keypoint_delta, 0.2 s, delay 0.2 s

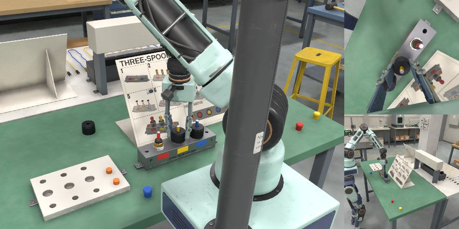R 32 605 939, 1 100 1, -99 1 17, 44. Base. Camera 695, 1 50 87, 100 -2 0

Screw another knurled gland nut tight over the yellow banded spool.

R499502500513500496483500502 B500500500
